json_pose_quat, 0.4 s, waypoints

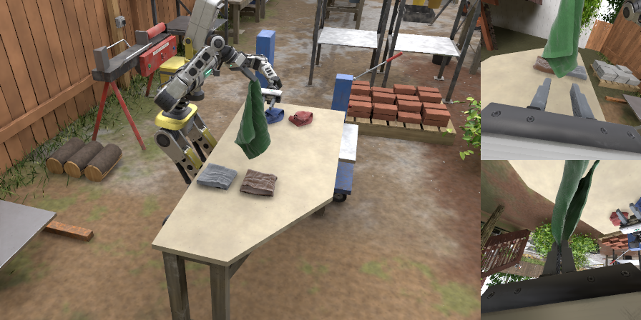R 431 -295 1196, 66 26 -71, -65 67 -35, 4. L 431 -42 950, 2 -98 -21, -100 -2 0, 36. Base. Camera 831 -1738 1803, -25 79 -56, 95 30 1
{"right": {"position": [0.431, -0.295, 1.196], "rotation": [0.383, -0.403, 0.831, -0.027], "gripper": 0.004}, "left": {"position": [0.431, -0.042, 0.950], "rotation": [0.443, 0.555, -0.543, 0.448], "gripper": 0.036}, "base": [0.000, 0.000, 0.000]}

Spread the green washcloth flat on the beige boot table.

{"right": {"position": [0.423, -0.290, 1.195], "rotation": [0.374, -0.274, 0.882, -0.084]}, "left": {"position": [0.432, -0.041, 0.950]}, "base": [-0.001, 0.000, 0.000]}
